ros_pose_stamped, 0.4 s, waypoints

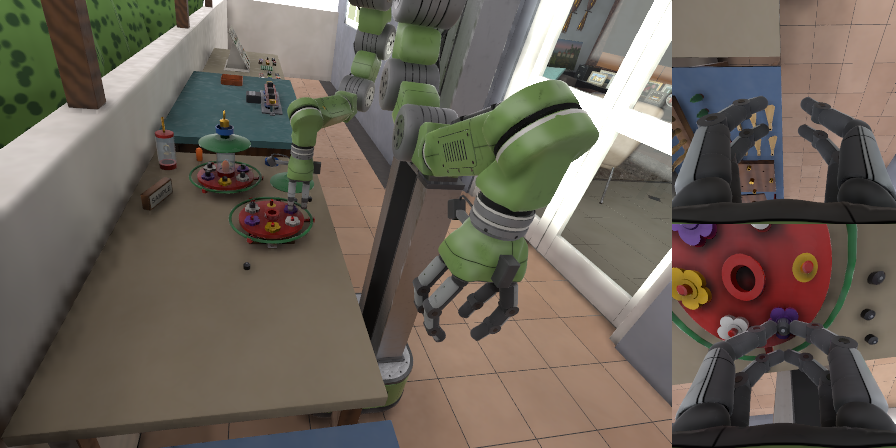R 264 44 76, 0 0 -100, -15 -99 -1, 12, tips 19 -14 146, 18 13 146, -18 6 143, -18 -6 143. L 133 655 269, 0 0 -100, -100 3 0, 36, tips 18 26 146, 18 -26 146, -18 -26 146, -18 26 146. Base. Camera 390 944 611, -22 -81 -54, -97 18 13
right_pose: {position: {x: 0.2639, y: 0.0440, z: 0.0759}, orientation: {x: -0.997, y: 0.073, z: -0.001, w: 0.002}}
right_gripper: {position: 0.0116}
right_thumb: {thumb_x: 0.0188, thumb_y: -0.0142, thumb_z: 0.1462}
right_index: {index_x: 0.0184, index_y: 0.0134, index_z: 0.1458}
right_middle: {middle_x: -0.0184, middle_y: 0.0058, middle_z: 0.1431}
right_ring: {ring_x: -0.0184, ring_y: -0.0060, ring_z: 0.1431}
left_pose: {position: {x: 0.1333, y: 0.6548, z: 0.2690}, orientation: {x: 0.696, y: -0.718, z: 0.000, w: 0.001}}
left_gripper: {position: 0.0357}
left_thumb: {thumb_x: 0.0184, thumb_y: 0.0257, thumb_z: 0.1464}
left_index: {index_x: 0.0184, index_y: -0.0259, index_z: 0.1464}
left_middle: {middle_x: -0.0184, middle_y: -0.0260, middle_z: 0.1464}
left_ring: {ring_x: -0.0184, ring_y: 0.0259, ring_z: 0.1464}
base: {forward: 0.0000, left: 0.0000, turn_left: 0.000}

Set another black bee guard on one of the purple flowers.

right_pose: {position: {x: 0.2636, y: 0.0440, z: 0.0769}, orientation: {x: -0.997, y: 0.073, z: 0.000, w: 0.002}}
right_gripper: {position: 0.0168}
right_thumb: {thumb_x: 0.0188, thumb_y: -0.0173, thumb_z: 0.1463}
right_index: {index_x: 0.0184, index_y: 0.0164, index_z: 0.1462}
right_middle: {middle_x: -0.0184, middle_y: 0.0090, middle_z: 0.1434}
right_ring: {ring_x: -0.0184, ring_y: -0.0091, ring_z: 0.1434}
left_pose: {position: {x: 0.1331, y: 0.6548, z: 0.2690}, orientation: {x: 0.696, y: -0.718, z: 0.000, w: 0.001}}
left_gripper: {position: 0.0361}
left_thumb: {thumb_x: 0.0184, thumb_y: 0.0258, thumb_z: 0.1464}
left_index: {index_x: 0.0184, index_y: -0.0258, index_z: 0.1466}
left_middle: {middle_x: -0.0184, middle_y: -0.0258, middle_z: 0.1466}
left_ring: {ring_x: -0.0184, ring_y: 0.0257, ring_z: 0.1465}
